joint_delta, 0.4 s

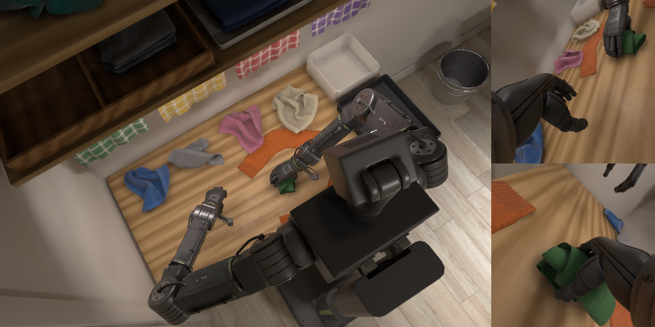R joints 58 19 -128 76 16 -5 48, 378 -15 817, 0 0 -100, 24 97 0, 75, tips 13 -3 104, 18 83 106, 3 85 105, -10 85 102, -23 85 87. L joints 21 66 -63 109 43 -26 12, 396 244 937, 1 0 -100, -76 64 -1, 47, tips 13 -9 104, 18 -68 106, 3 -69 106, -11 -69 102, -23 -70 92. Torso joints 936. Base. Camera -42 253 2288, 36 -11 -93, -51 -85 -10

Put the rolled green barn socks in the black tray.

R499500500499500501500465t499515500i500480499m500479500r500479500l500487504 Lt500500500i500500500m500500500r500500500l500501500 B500500500
